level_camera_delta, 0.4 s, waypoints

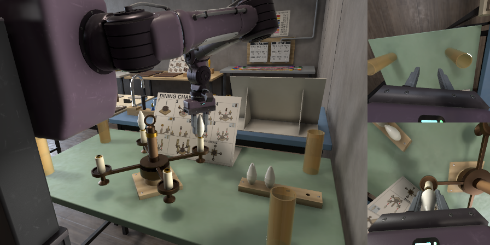R 44 342 880, -1 100 -1, -91 -1 -40, 33. L -519 290 1143, 0 100 0, 60 0 80, 46. Base. Camera 1308, -2 33 94, 100 5 0

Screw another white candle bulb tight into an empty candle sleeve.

R500501500499607499492 L500500500 B500500500
